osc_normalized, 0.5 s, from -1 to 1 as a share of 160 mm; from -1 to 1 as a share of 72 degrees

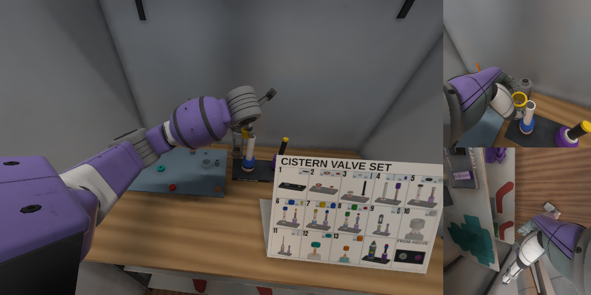R 140 -107 677, 11 99 -12, 17 -14 -97, 96, tips 15 -12 123, 21 106 124, 4 106 125, -13 107 122. L 591 246 1051, 49 -20 -85, -38 -93 0, 32, tips 15 -22 124, 24 -70 125, 6 -70 125, -10 -43 58. Base. Head 35 37. Camera 154 50 1337, 65 45 -61, 57 -82 0

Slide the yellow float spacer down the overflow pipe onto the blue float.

[0.000, 0.000, 0.000, 0.000, 0.000, 0.000, -1.00, 0.000, 0.000, 0.000, 0.000, 0.000, 0.000, 0.000, 0.000, 0.000, 0.000, 0.000, 0.000, 0.135, -0.056, -0.052, -0.039, -0.103, 0.000, 0.64, 0.000, 0.000, 0.000, 0.000, 0.000, 0.000, 0.000, 0.000, 0.000, 0.000, 0.000, 0.000, 0.000, 0.000, 0.000, 0.000, 0.000]
